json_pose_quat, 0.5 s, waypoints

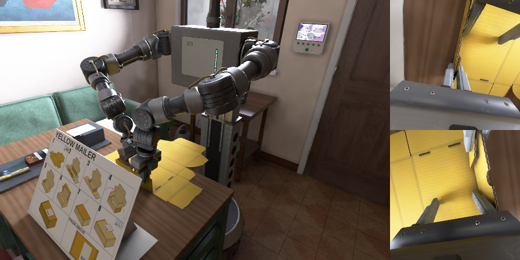R 470 -54 18, 0 42 -91, 100 -1 0, 80. L 526 37 51, -1 -14 -99, -100 1 1, 9. Base. Camera 997 584 629, -73 -51 -46, -58 81 4
{"right": {"position": [0.470, -0.054, 0.018], "rotation": [0.153, -0.693, -0.687, -0.155], "gripper": 0.080}, "left": {"position": [0.526, 0.037, 0.051], "rotation": [0.051, 0.704, -0.707, 0.047], "gripper": 0.009}, "base": [0.000, 0.000, 0.000]}

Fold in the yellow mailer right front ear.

{"right": {"position": [0.469, -0.054, 0.010], "rotation": [0.154, -0.693, -0.688, -0.152], "gripper": 0.079}, "left": {"position": [0.527, 0.036, 0.065], "rotation": [0.048, 0.703, -0.708, 0.048], "gripper": 0.024}}
